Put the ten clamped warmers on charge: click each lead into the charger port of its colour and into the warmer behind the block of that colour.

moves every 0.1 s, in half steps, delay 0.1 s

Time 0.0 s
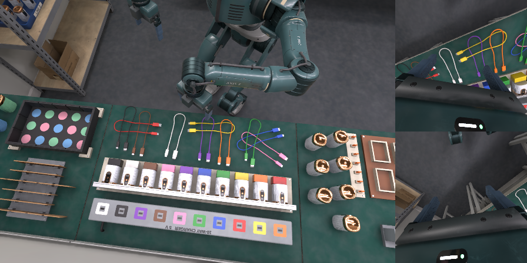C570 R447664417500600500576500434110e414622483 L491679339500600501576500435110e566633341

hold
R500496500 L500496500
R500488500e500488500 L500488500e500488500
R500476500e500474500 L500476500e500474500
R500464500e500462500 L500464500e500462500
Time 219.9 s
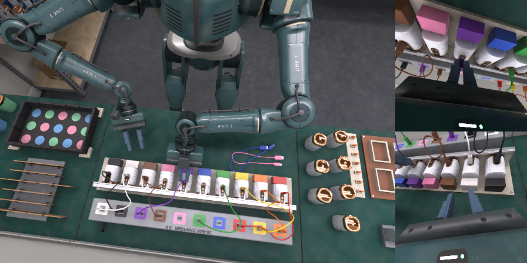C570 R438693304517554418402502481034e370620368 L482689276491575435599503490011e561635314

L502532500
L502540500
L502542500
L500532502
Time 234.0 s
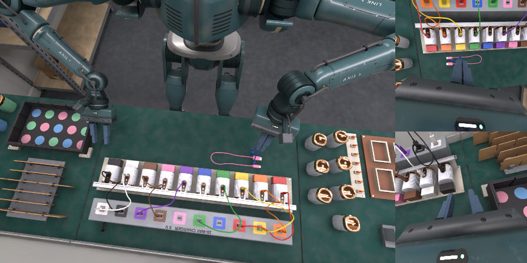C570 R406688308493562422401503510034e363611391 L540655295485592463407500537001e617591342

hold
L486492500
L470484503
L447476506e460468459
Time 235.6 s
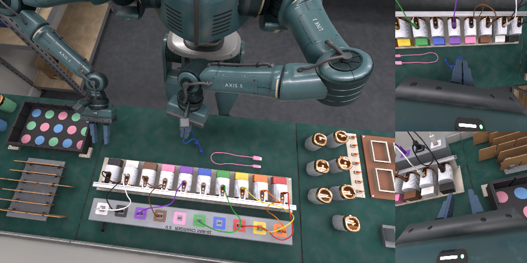C570 R406688308493562422401502510034e363611391 L478667309484592464407498537001e554589308

L414580534
L418584533
L424590530
L428594528
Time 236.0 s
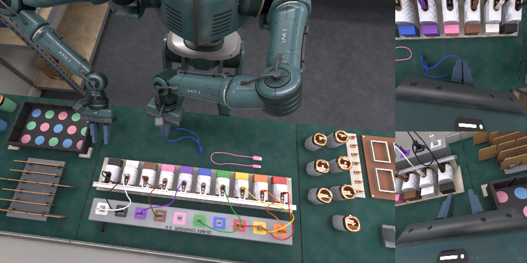C570 R406688308493562422401502510034e363611391 L460685317485592464407499536001e532602310

L435592525e432584528
L449572520e459582525
L466550514e480568520
L483526504e495536509
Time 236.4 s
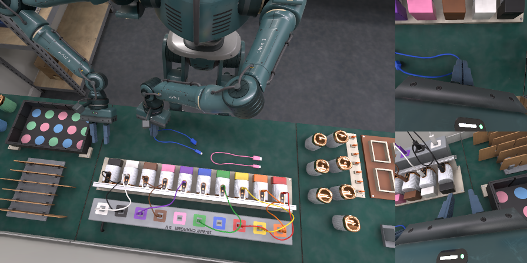C570 R406688308493562422401502510034e363611391 L449700322485592464407499536001e521618316

Le502512502
L500500498500502500500
L502500500
hold
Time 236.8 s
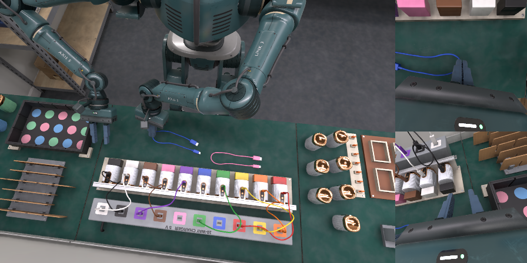C570 R406688308493562422401503510034e363611391 L448701322484592464407499537001e521620316

hold
R500500500500500500492 L500500500500500500529
L500500500
hold
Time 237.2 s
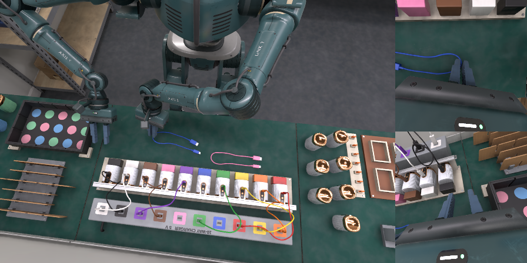C570 R406688308493562422401503510025e363611391 L448701322484592464407499537016e521620316

hold
hold
hold
L500498500
L504484504
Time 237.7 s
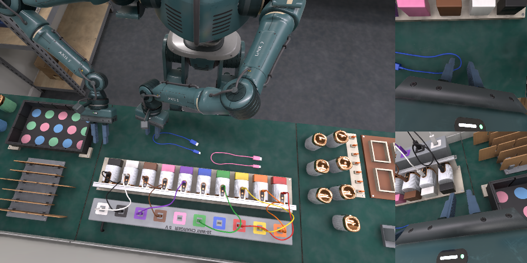C570 R406688308493562422401503510026e363611391 L448701322484592464407499537030e521620316

R502500500 L507466513
R520498500500492500500 L512440521
R545496497500480500500 L519422526498498500500
R591492494502458500500 L541428515494496503500
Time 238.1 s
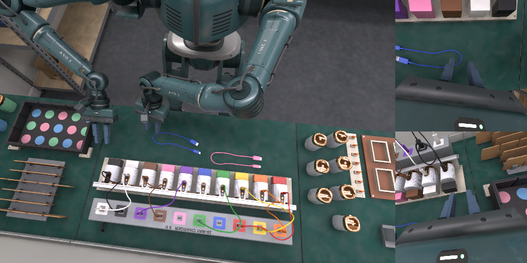C570 R410688308499562421400503504026e363612390 L451689326484592463407499537030e523613314

R636488493502438500500 L564450499489494505500
R664488495502426500500e515500425 L589474482485490504500
R673492498502420500500 L604490470481488506500
R673500500502418500500 L611498462479488506500
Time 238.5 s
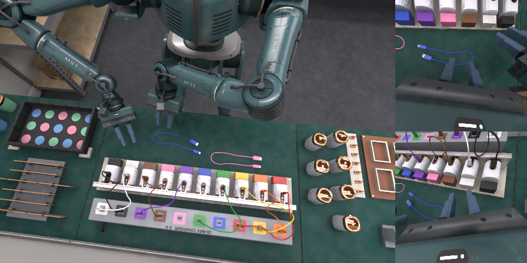C570 R443686307537562431411502454026e366612375 L468682323483586453405498531030e536607309

R671510504502418500500 L613500463479488506500
R656518506502422502500 L612504456479488506500
R634524505502426502500 L611508448479488504500
R588528504502442502500 L609514442479488504500
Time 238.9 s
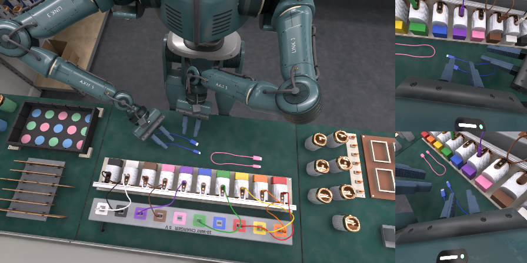C570 R476689308568563463451502413026e381609347 L492683313484577439403498523030e555605307

R544530505502462500500 L608518438479488504500e609520513
R513526506500482500500 L606518440479488504500e632550529
R504518502500494500500 L603520441480488502500e641568548
R500510498 L584516453484490500500e613556551
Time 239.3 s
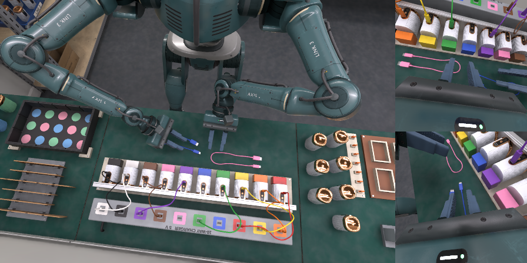C570 R482694309573564476467502406026e388611341 L514687300488567427401498514030e581614313

L558510466488494501500e574532541
L528504481e536512522
Le513506510
hold
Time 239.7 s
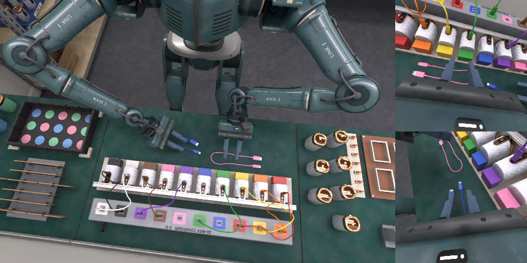C570 R482695309573564476467502406026e388611341 L522688295490563423401498512030e592618318

L500500500500498500500
hold
hold
R512510497500500500496
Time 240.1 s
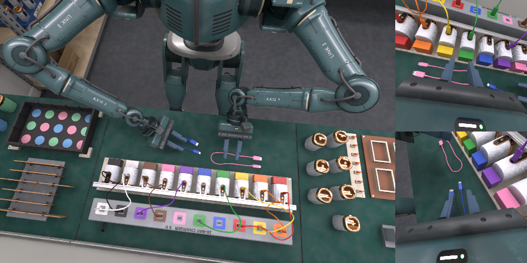C570 R482695309573564476467503406026e388611341 L522688295491563423401498511030e591618318

R529518491500502500500
R546528487
R550534484500502500500
R540534488
